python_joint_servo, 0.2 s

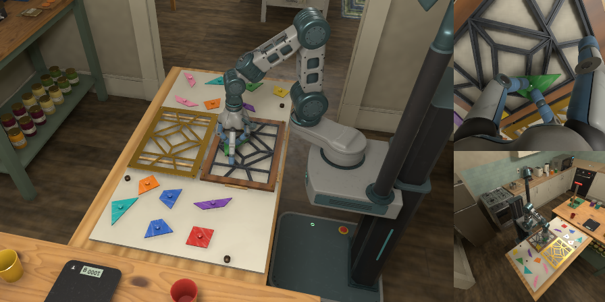R joints 26 -45 -1 136 0 45 10, 457 12 911, 1 0 -100, 99 16 1, 11, tips 0 -14 157, 113 0 147, 0 16 157, -113 0 147. Torso joints 573. Base. Camera 242 1056 1894, 16 -70 -70, -98 -22 0
arm.servo_j([0.456, -0.788, -0.019, 2.367, 0.003, 0.789, 0.169])
arm.gripper.move(0.011)
arm.move_thumb(0.000, -0.014, 0.157)
arm.move_index(0.113, 0.000, 0.147)
arm.move_middle(0.000, 0.016, 0.157)
arm.move_ring(-0.113, 0.000, 0.147)
torso.move(0.573)
base.move(0.000, 0.000, 0.000)

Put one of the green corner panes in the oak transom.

arm.servo_j([0.493, -0.747, -0.054, 2.314, 0.003, 0.876, 0.169])
arm.gripper.move(0.000)
arm.move_thumb(0.000, -0.008, 0.154)
arm.move_index(0.106, 0.000, 0.152)
arm.move_middle(0.000, 0.007, 0.152)
arm.move_ring(-0.106, 0.000, 0.152)
